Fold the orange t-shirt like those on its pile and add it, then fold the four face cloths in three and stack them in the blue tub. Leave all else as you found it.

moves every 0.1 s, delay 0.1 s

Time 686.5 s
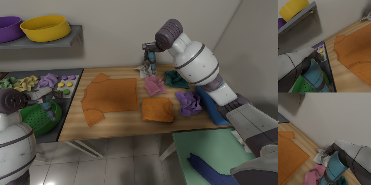C551 R517603392500600500475500597119t521486652i530630654m506630655e608608315 L389626328501600500525499403119t521514652i530370654m506370654e396643217 E486551

hold
R499502501t500503501i500497501m500496500 L503499503t500497501i500503501m500504500
R497504502t500507501i500493501m500493500 L509496508501500500500t500493501i500507501m500507500
R496507502500501500500t500510501i500490501m500490500 L513495512502500501500t500490501i500510501m500510500
R495508503t500511500i500490500m500489500 L515495514502500501500t500489500i500510500m500511500
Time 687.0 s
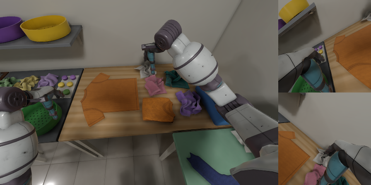C551 R516604392500600500476500597108t521494653i530622655m506623654e607608315 L392624331500600501525501403109t522506653i530378655m506377654e397644220 E486551

R494509503500501500500t500510500i500490500m500489500 L515495515503500501500t500490500i500510500m500511500
R493509503500501500500t500510500i500490500m500489500 L517495517t500490500i500510500m500511500
R493511504500501500500t500511500i500490500m500489500 L518495519503500501500t500490500i500510500m500511500
R492512505500501500500t500511500i500490500m500489500 L520495522504500501500t500489500i500510500m500511500
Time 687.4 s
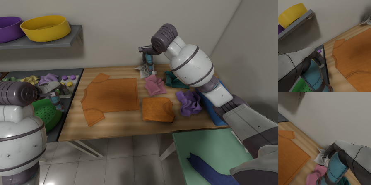C551 R513608394500600500477500597082t522506653i530609655m506609654e605610315 L399622338499600504525505403083t522494653i530391655m506391654e400644227 E486551

R491514505500501500500t500511500i500489500m500489500 L521497525504501501500t500488500i500511500m500511500
R491514505500502500500t500511500i500489500m500489500 L521498527504501501500t500489500i500511500m500511500
R490516505500502500500t500510500i500489500m500489500 L522501531503500501500t500490500i500511500m500511500
R488517506501502500500t500509500i500489500m500489500 L523503535t500491500i500511500m500511500
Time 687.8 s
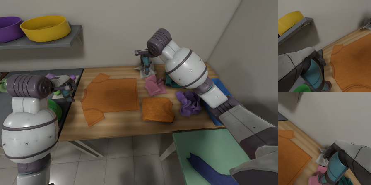C551 R509614396500600500480500598055t521520653i530595655m506595655e601612315 L408622350497600509525510404055t522480653i530405655m506405654e405644235 E486551

R488518507501502500500t500509500i500494500m500495500 L525507539501499500500t500491500i500506500m500505500
R488519507500502500500t500502500i500495500m500495500 L525511541t500498500i500505500m500505500
R487519507500502500500t500503500 L524514543501499500500t500497500
R487519507500502500500t500499500m500499500 L522516545502499501500t500501500m500501500
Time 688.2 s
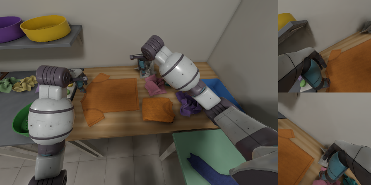C551 R504622399500600500483500598041t521526653i530587655m506587655e596616314 L418626367497600509526510404041t522474653i530413655m506413655e412643248 E486551

R486519507t500507499i500495499m500498499 L518517545t500493499i500505499m500502499e514495524
R487520507501502500500t500501500i500500499m500499500 L514518544t500499500i500500499m499500500e497489523
R487519507t500502500i500499500m500499500 L509516543501499500500t500498500i500501500m500501500e494486523
R487518507500502501500i500502500m500501500 L504515541500499499500i500498500m500499500e501487525
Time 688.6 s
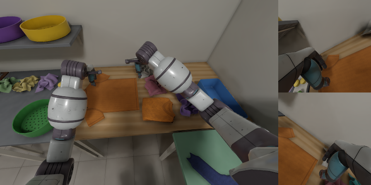C551 R498630402500600500485500599036t521529653i530586654m506586654e590618314 L424633386496599510527511404037t522471653i530414654m506413654e414638259 E486551

R489516507500502501500 L502513540499500499500e498484526
R490517505500502500500i500501500 L500514538497500499500i500499500e490480527
R490514505 L497512535497500499500e493480526
R490514505501502500500 L496511532498500498500e502484524
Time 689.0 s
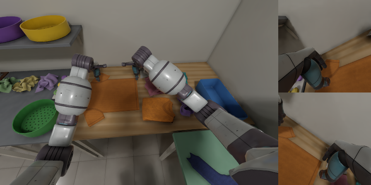C551 R493637404500600499488501599037t521529653i530586654m506587654e586620314 L425638402497600505527506404038t522471653i530414654m506413654e412630271 E486551

R492512504 L497510529498500498500e500484521
R493511503500501500500 L497509527498500499500e492480520
R494509504500501500500 L495508524e491481517
R494508503 L494507521499500499500
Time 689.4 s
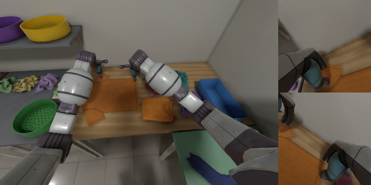C551 R490642406500600500490500599037t521529653i530587654m506587654e582622314 L424642414499600502527502404038t522471653i530413654m506413654e411623281 E486551

R495508502 L495507519e498486514
R495507502500501500500 L496506518499500499500e493483514
R497505502 L496504512e491486510
R498502501 L497502505
